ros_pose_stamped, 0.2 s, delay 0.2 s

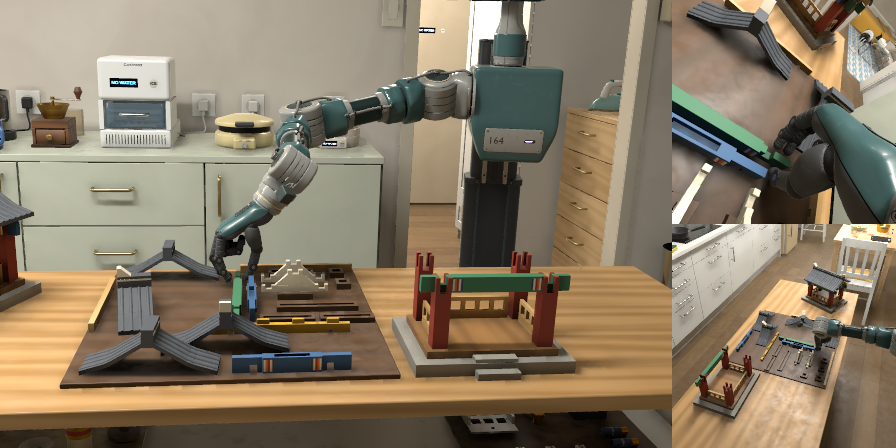R 571 -530 32, 1 1 -100, 22 -98 -1, 22, tips 15 28 125, 24 65 125, 6 65 126, -10 40 66, -22 39 59. Base. Camera 1878 -213 480, -96 -10 -25, -11 99 3
pose: {position: {x: 0.5709, y: -0.5304, z: 0.0324}, orientation: {x: -0.994, y: -0.110, z: -0.004, w: 0.006}}
gripper: {position: 0.0223}
thumb: {thumb_x: 0.0151, thumb_y: 0.0281, thumb_z: 0.1245}
index: {index_x: 0.0236, index_y: 0.0652, index_z: 0.1253}
middle: {middle_x: 0.0063, middle_y: 0.0655, middle_z: 0.1255}
ring: {ring_x: -0.0098, ring_y: 0.0404, ring_z: 0.0659}
little: {little_x: -0.0215, little_y: 0.0394, little_z: 0.0594}
base: {forward: 0.0000, left: 0.0000, turn_left: 0.000}

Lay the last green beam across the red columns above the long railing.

pose: {position: {x: 0.5703, y: -0.5309, z: 0.0317}, orientation: {x: -0.994, y: -0.110, z: -0.004, w: 0.006}}
gripper: {position: 0.0152}
thumb: {thumb_x: 0.0151, thumb_y: 0.0331, thumb_z: 0.1245}
index: {index_x: 0.0236, index_y: 0.0617, index_z: 0.1253}
middle: {middle_x: 0.0063, middle_y: 0.0615, middle_z: 0.1255}
ring: {ring_x: -0.0099, ring_y: 0.0407, ring_z: 0.0663}
little: {little_x: -0.0214, little_y: 0.0395, little_z: 0.0594}
